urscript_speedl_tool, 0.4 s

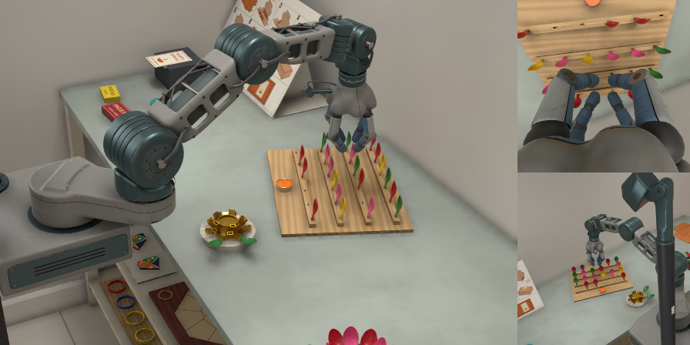R 218 952 1671, 4 99 9, 72 -9 69, 28, tips 0 -24 157, 23 0 157, 0 24 157, -23 0 158. Base. Camera 1085, 1 53 85, 100 -1 0

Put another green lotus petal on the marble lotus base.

speedl(in_tool([0.014, 0.070, 0.078, 0.01, -0.19, -0.20]), a=5)
rq_move(210)
set_thumb([0.000, 0.000, 0.000])
set_index([0.000, 0.000, 0.000])
set_middle([0.000, 0.000, 0.000])
set_ring([0.000, 0.000, 0.000])
set_base([0.000, 0.000, 0.000])
